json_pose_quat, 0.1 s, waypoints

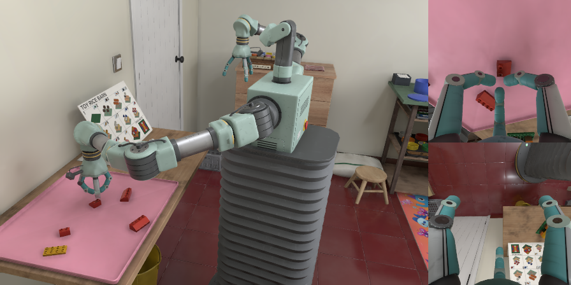R 327 -427 331, 0 0 -100, 35 94 0, 142, tips 0 -82 147, 71 41 147, -71 41 147. L 553 399 53, 0 0 -100, 96 27 0, 16, tips 0 16 132, 14 -8 132, -14 -8 132. Base. Camera -251 1230 777, 36 -83 -42, -91 -41 3
{"right": {"position": [0.327, -0.427, 0.331], "rotation": [0.000, 0.178, 0.984, -0.002], "gripper": 0.142, "thumb": [0.000, -0.082, 0.147], "index": [0.071, 0.041, 0.147], "middle": [-0.071, 0.041, 0.147]}, "left": {"position": [0.553, 0.399, 0.053], "rotation": [0.000, 0.604, 0.797, -0.002], "gripper": 0.016, "thumb": [0.000, 0.016, 0.132], "index": [0.014, -0.008, 0.132], "middle": [-0.014, -0.008, 0.132]}, "base": [0.000, 0.000, 0.000]}

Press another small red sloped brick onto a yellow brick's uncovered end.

{"right": {"position": [0.327, -0.428, 0.331], "rotation": [-0.001, 0.177, 0.984, -0.002]}, "left": {"position": [0.553, 0.399, 0.038], "rotation": [0.000, 0.606, 0.795, -0.001]}, "base": [0.000, -0.001, 0.000]}
